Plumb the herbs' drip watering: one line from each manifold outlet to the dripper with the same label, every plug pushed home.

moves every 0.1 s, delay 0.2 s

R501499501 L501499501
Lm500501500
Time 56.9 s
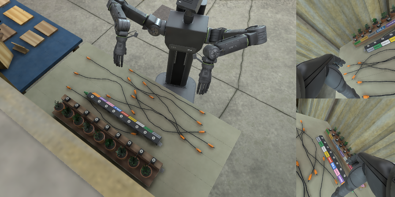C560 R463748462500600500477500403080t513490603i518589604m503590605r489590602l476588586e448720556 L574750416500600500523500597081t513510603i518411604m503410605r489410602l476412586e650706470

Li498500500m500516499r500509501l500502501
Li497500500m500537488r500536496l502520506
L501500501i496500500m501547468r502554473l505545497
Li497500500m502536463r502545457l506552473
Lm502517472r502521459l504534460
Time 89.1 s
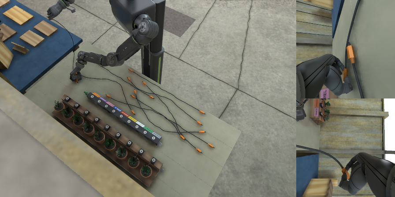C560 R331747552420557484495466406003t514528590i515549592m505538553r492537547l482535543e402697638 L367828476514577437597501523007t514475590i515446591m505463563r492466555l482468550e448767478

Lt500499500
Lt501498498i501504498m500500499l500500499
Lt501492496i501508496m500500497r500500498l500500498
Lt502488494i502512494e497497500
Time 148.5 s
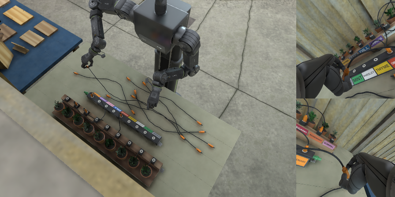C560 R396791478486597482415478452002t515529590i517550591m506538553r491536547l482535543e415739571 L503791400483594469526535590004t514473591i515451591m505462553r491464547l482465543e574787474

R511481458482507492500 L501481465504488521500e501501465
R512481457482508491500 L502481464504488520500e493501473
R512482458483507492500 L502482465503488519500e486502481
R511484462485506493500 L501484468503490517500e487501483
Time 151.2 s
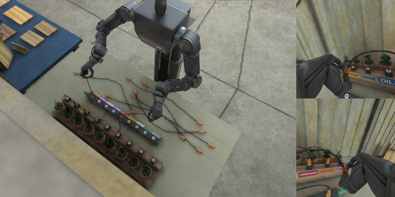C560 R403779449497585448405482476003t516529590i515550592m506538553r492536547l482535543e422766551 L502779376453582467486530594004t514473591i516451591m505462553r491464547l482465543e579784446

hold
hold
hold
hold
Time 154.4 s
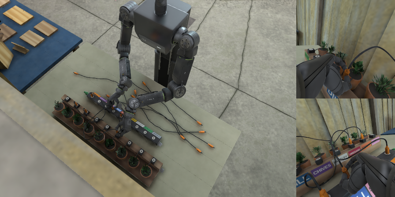C560 R443810408506551414401493488002t515529590i516550591m506538553r492536546l481535542e457788524 L455794361427555460457508590002t514472591i518452591m505462552r491463546l481465542e546779429

hold
hold
L501499501t503489494m500500501r500500501l501500501
R500499501
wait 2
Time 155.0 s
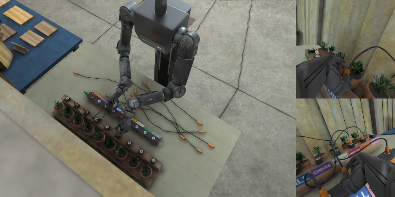C560 R443811408506551414401493488002t515529590i516550591m506538553r492536546l481535542e457788524 L455794361427555460457508590002t514472591i518452591m505462552r492463546l481465542e546779429

hold
R501501500498500497500 L500502500503500502500
R501504499497500494500 L500504500507500505500
R501505499497500493500 L500506500508500505500
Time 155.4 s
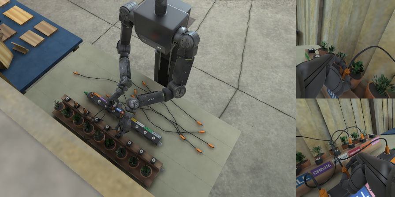C560 R443811408507550414401494488002t515529590i516550591m506538553r492536546l481535542e457788524 L455795361427555460457507590003t515472591i518452591m505462553r492463547l482465543e546779429

R500505500498501494500 L500506500506500504500
R500505500 L500506500
R501505501 L500505501
R501505501 L500505501e501499497
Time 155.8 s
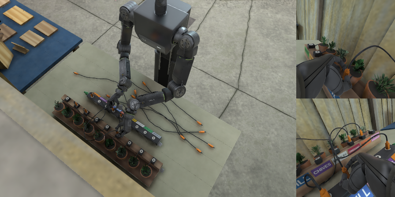C560 R443812408510547412401500489002t515529590i516550591m506538553r492536546l481535542e458788524 L454797361424554465457498590003t515472591i518452591m505462553r492463547l482465543e546780430

R501504501 L500505501t503489495i499510494e502498494
R500503501504499501500 L500506500t504488494i500511493e502496493
R500503501509499501500 L500507500t503485492i501513492e502496494
R500503501511500501500t502513494i501488493l500500501 L499505501t502484491i503515491e501497496
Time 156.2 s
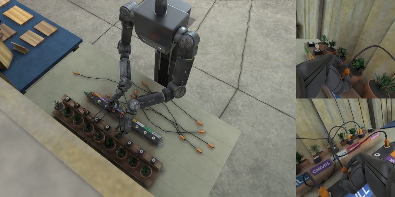C560 R443814408510548413401501489002t515529590i516550591m506538553r492536546l481535542e458788523 L454798360424554464457498590003t516472590i515451591m505462553r492463547l482465543e546779428

R500504501511500501500t502515492i502486491 Lt502482490i504517489
Rt502517490i501484489 Lt502480488i504519487
Rt502520488i499483488 Lt501479487i504521485
Rt503521487i503480486
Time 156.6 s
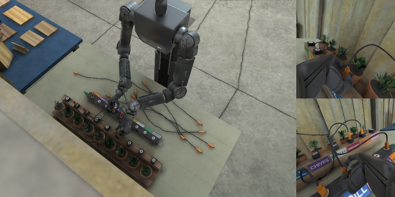C560 R443815408509558419401500489002t516529590i517549591m506538553r492537546l481535543e456787521 L455799360424554464457498590002t517470590i515451591m505462553r492463547l482465543e547778427

Rt503522486i504479485
hold
Ri505479484
hold
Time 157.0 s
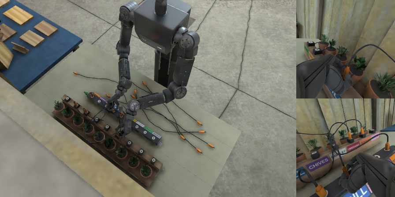C560 R443815408509559420401500489001t517530590i515550592m506538553r492537546l481535543e456787521 L454799360424554464457499590001t518470590i516451591m505462553r492463547l482465543e547778427

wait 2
R502501503505500501500 L499502504502500495500
R503502504509500502500 L499503506504500490500
R504504504511500503500 L499504506504500487500
R504506503510500505500 L499506506502500487500i505521483
R504508503508500506500 L500508506500500489500
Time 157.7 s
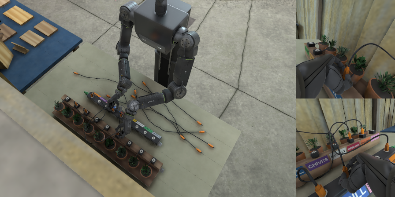C560 R443815408508563423401499489001t517531590i515550592m506538553r492537546l481535543e456787520 L454800361428560466457499590001t518470590i516450591m505462553r492463547l482465543e545777426

R503509503506501506500 L500510506498500491500
R503510503505501505500t499519486i505478483 L500512505498500492500t499481488
R502510503504501505500 L500512504498499493500t499480486i505522484
R502511503504500504500e500500496 L500511503499499494500
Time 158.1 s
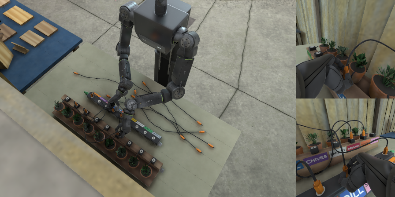C560 R443817409503570429401493489000t520532590i515551592m506538553r492537546l481535543e457787518 L455801361435568465457506590001t519469589i515449591m505462553r492463547l482465543e543777426

R502511503504500503500e499500497 L500511503499499494500
L500511503
hold
hold
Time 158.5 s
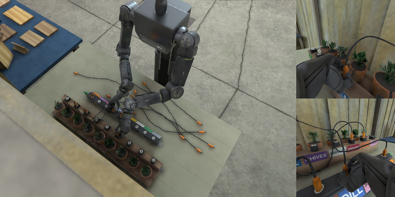C560 R443818409499572431401488489000t521532589i516551591m506538553r492537546l481535543e456787516 L455802361440571462457511590000t520468589i515449591m505462553r492463547l482465543e541776426

R501506502 L500507502
R501503501t498514491i503482489 L500504501t498486491i503518489
R500501501t499505497i501493497 L501501501t499495497i501507497
R500499501t500499500i500500501 L501499500t500501500i500500501
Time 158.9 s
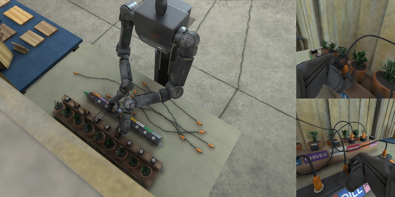C560 R443818409499573432401488489000t521532589i516551591m506538553r492537546l481535543e456787516 L455802361441572462457512589000t521468589i516449591m505462553r492463547l482465543e541776426

Rt500499500i500501500 L501498500t500501500i500499500
R500499501t500499500i500502500 Lt500501500i500498500
R500498501t500498500i500502500 L501498501t500502500i500498500
Rt499493502i499506500m500500501r500499501l500500501 Lt499506501i499494500m500500501r500501501l500501501e501497495
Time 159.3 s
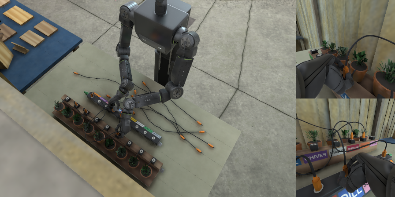C560 R443818409499574432401489489002t522530589i516553592m506538553r492537546l481535543e456787516 L455802361442572463457511590003t521471589i516448592m505462553r492463547l482465543e541776425

Rt495489502i498507500m500499505r500497503l501498504 L500498502t496510501i499494500m500501504r500500503l500501503e505490484
Rt494491502i499504500m500498506r500499503l501499503 Lt495508502m500500505r500501504e508481472
Rt495496500m500499506r500500505l501498504 Lt495504501i499498500m500500505r500503504l501501505e508474465
Rt497499500m500500505r500500505l500500503 Lm500500505r500502504e506470463
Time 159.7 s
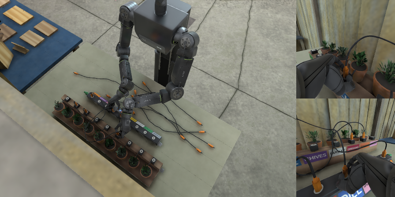C560 R443817409499574432401489489014t518521591i514559592m506537557r492534549l482534545e456787516 L455801361441572463457511589014t518479590i515442592m505463556r492464550l482466545e543774421

Rr500500503 Lt498500500m500501504r500501504e504468465
Rt499500500r500500502l500500501 Lm500501503e501466467
Rm500500501r500500502l500500501 Lm500501502l500500501e497464470
R501498502r500499502 L502498501t499503500i500497500r500500501e496466474
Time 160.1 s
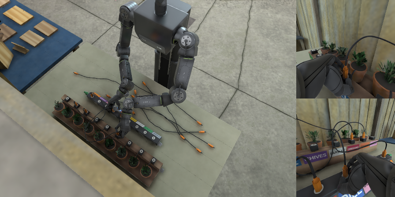C560 R443817409499574432401489489015t515520591i514559592m506537561r492535553l482534548e456787516 L455801361441572462457511589015t515480591i514441592m505463561r492466554l482467549e544764409

R501493505 L504494502e500475482
R501485508l501500501 L506488504i500498500
R500474509l501499501 L507479505
R499464510 L509471506e512487490
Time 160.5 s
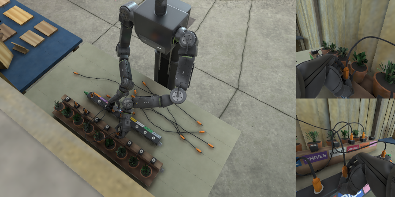C560 R443815410499574432401489489015t515520591i514559592m506536562r492534555l482533549e456787518 L456800362441572463456511589018t514482590i514439592m505464562r492466555l482467550e544754402

R494454511500500501500e489497503 L512462505500501500500e510460476
R487449514e488497504 L520461503500502499500e508428466
R476452520501500501500e494499509 L533466499500503494500e515422468
R465459527502500501500e500502515 L546475497501504489500e527437478
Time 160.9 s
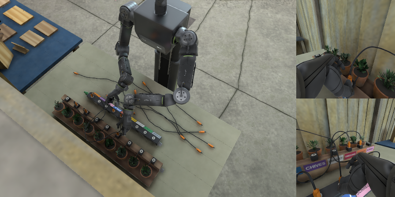C560 R441801413499574432401488489015t515520591i514559592m506536562r492534555l482533550e453786520 L459788363441572463458511590019t514482591i514439592m505464562r492466555l482467550e548743395

R458468532503499501500e503502519 L552482497502505485500e536454487
R454474535503499501500e495500521 L552486498502507483500e539465493
R451479536504499502500e482495524 L551489498501508482500e540472497
R450483537504499502500e472490526 L551491499501509481500
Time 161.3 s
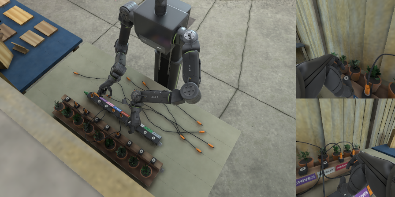C560 R428789423499576435401488488015t515520591i514559592m506536562r492534555l482533550e453787526 L476782362450580467465516592019t514482591i514439592m505464562r492466555l482467550e559724389

R449485537504500502500e467486528 L551493498501509480500
R449487538504500501500 L551493498501509480500
R450488538505499501500 L551494498500509480500
R449489538505499502500 L551495499500509480500
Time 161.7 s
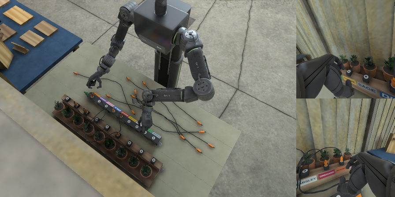C560 R411784436499579438402487486015t515520591i514559592m506536562r492534555l482533550e443783536 L493779361466590472479521595019t514482591i514439592m505464562r492466555l482467550e573717390

R449490538505499502500 L551497499500509480500
R449491538504500502500e472475532 L551498499501509481500
R449492538504500501500e474472532 L551498499501508482500
R451492537504499501500 L550498499501508483500
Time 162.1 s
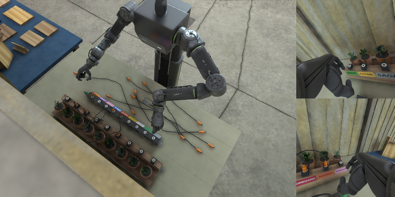C560 R393781449498582443402487484015t515520591i514559592m506536562r492534555l482533550e433775547 L511778361484596475495524597019t514482591i514439592m505464562r492466555l482467550e588714395

R456494533504499501500 L545498499500506485500
R463495528 L537499499500505488500
R472497521502500501500 L528500499500503491500
R481497515 L520500499500502494500
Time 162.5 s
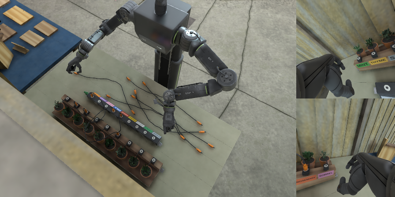C560 R378779460498584446403487482015t515520591i514559592m506536562r492534555l482533550e426767557 L527778360500597476507524597019t514482591i514439592m505464562r492466555l482467550e600713401

R490499508
R496499504 L505499501500501499500
hold
hold
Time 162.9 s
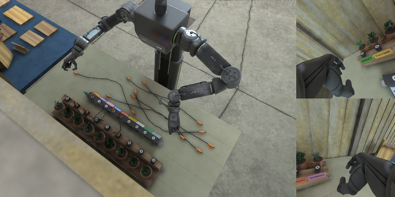C560 R373778464498585447403486482015t515520591i514559592m506536562r492534555l482533550e425764559 L533778360504597476510523597019t514482591i514439592m505464562r492466555l482467550e604714404

hold
B499501500
B495504500
B489510500
B481517501
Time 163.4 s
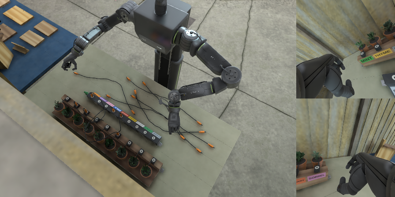C560 R373778464498585447403486482015t515520591i514559592m506536562r492534555l482533550e426764559 L533778360504597476511523597019t514482591i514439592m505464562r492466555l482467550e605714404

B474523501
B468529501
B462534501
B457539501
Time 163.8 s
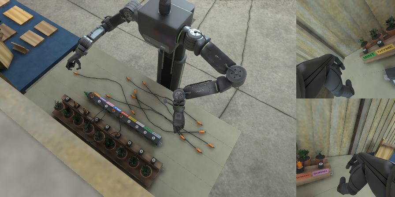C560 R384778466498585447403486482015t515520591i514559592m506536562r492534555l482533550e439764562 L544778362504597476510523597019t514482591i514439592m505464562r492466555l482467550e618714407

B453542501
B450545502
L502500500 B447547502
B446548502
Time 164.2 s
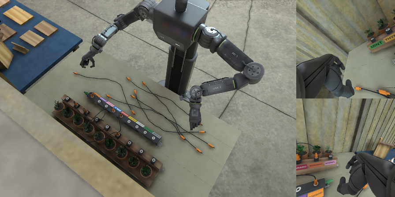C560 R408778470498585447403486482015t515520591i514559592m506536562r492534555l482533550e464764567 L568778367504597476510523597019t514482591i514439592m505464562r492466555l482467550e644714413

B446548501
B448547501
B450546501
B452543502
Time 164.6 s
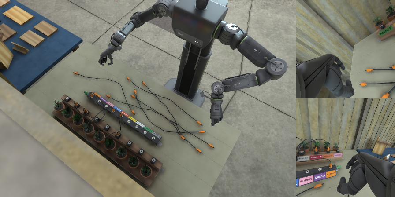C560 R438778476498585447403486481015t515520591i514559592m506536562r492534555l482533550e493764573 L599778374504597476509523597019t514482591i514439592m505464562r492466555l482467550e673714419

B456539502
B461535501
B467530501
B473525501
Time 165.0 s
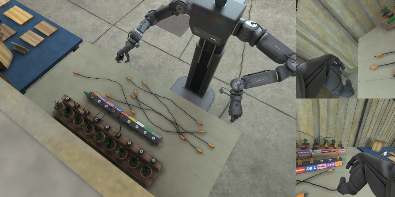C560 R464778481498585447403486481015t515520591i514559592m506536562r492534555l482533550e517764577 L625778379504597477509523597019t514482591i514439592m505464562r492466555l482467550e698714425

B480518501
B487512500
B494505500
hold
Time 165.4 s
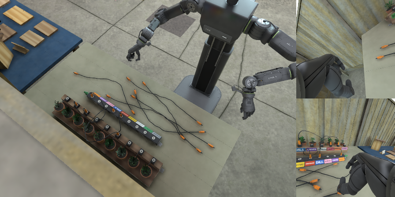C560 R478778483498585447403486481015t515520591i514559592m506536562r492534555l482533550e529764580 L640778382504597477509523597019t514482591i514439592m505464562r492466555l482467550e710714428

hold
hold
hold
hold
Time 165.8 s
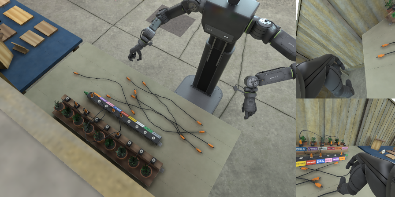C560 R478778484499585447403486481015t515520591i514559592m506536562r492534555l482533550e529764580 L639778382505597477509523597019t514482591i514439592m505464562r492466555l482467550e710714428

hold
hold
hold
R500506495 L496505491
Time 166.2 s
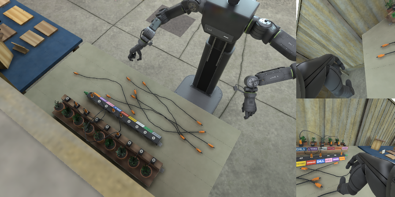C560 R479778484499585447403486481015t515520591i514559592m506536562r492534555l482533550e529764580 L640778383504597476509523597019t514482591i514439592m505464562r492466555l482467550e711714428

R501512489 L491512481
R501521480 L483522468
R500528474 L474529461
R500533471 L465534460500502497500e445507471
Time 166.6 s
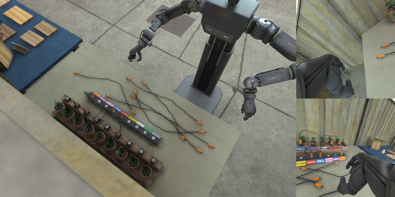C560 R479780482499585447403486481015t515520591i514559592m506536562r492534555l482533550e530766577 L638780379504597477509523597019t514482591i514439592m505464562r492466555l482467550e706714424

R500534471 L458535466500504493500
R500532473501500501500 L453533478500507487500
R500530476503499501500 L451530490500508483500
R501525480509498503500 L455523500500508483500
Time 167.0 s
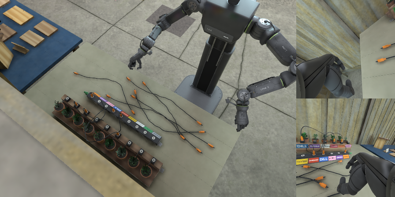C560 R478792472499585448403486480015t515520591i514559592m506536562r492534555l482533550e532772567 L627792365509597477512522597019t514482591i514439592m505464562r492466555l482467550e687717415

R501520483515496504500 L462518506500507485500
R501516485520495506500 L470513509500507487500e457506497
R501513487522495507500 L474511510500506489500e461505499
R501513487523495507500 L476509510500506489500
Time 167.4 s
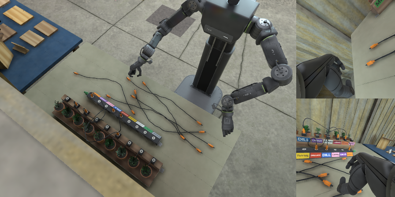C560 R478801465497591458404486476015t515520591i514559592m506536562r492534555l482533550e531773558 L612800365525594476525518595019t514482591i514439592m505464562r492466555l482467550e668721412

R501513488522495507500 L477509511501505490500
R501513488522495506500 L478510511501505490500
R502513489522495506500 L480510511500504490500
R502513489523495506500 L480511511500505490500
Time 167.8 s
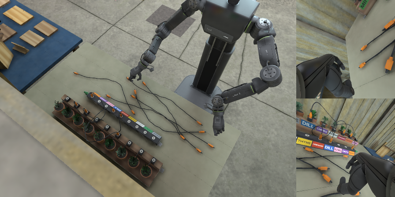C560 R478806461492598483407486466015t515520591i514559592m506536562r492534555l482533550e528771547 L604804368535590475533513593019t514482591i514439592m505464562r492466555l482467550e656723412

R502513489523494507500 L481512511500505490500
R502513490523494507500 L482514511501505491500
R502514490522494506500 L482516510500504491500
R502516491522495506500 L483519509500504491500
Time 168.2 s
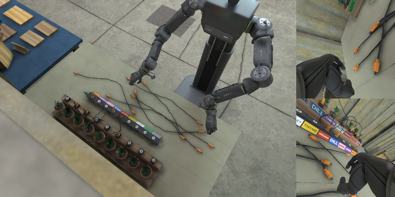C560 R478811458485598509410490457015t515520591i514559592m506536562r492534555l482533550e528769536 L598808371545585473540508591019t514482591i514439592m505464562r492466555l482467550e647726415

R502517491522495506500 L485521508500504491500e470517514
R502516493520495506500 L489521506500504492500e474516514
R502514495517496505500 L492519505500504493500
R502511497513497504500 L496516504500503495500
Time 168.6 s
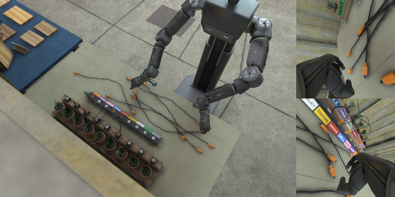C560 R478816455477592533414496450015t515520591i514559592m506536562r492534555l482533550e530767524 L592814374552580471544504590019t514482591i514439592m505464562r492466555l482467550e637732419

R501508498509498503500 L498512503500502496500
R501504499 L500507502
R501502501 L501503501500501499500
hold
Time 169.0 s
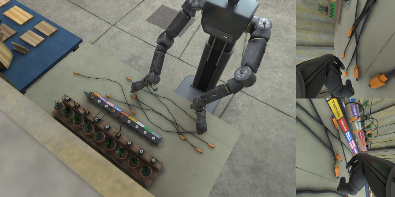C560 R478820454471584545416500446015t515520591i514559592m506536562r492534555l482533550e532765518 L590820375556577469547500588019t514482591i514439592m505464562r492466555l482467550e633736422

hold
hold
R500503501500499500500 L501503500
R500507501500498500500 L501507500500501500500
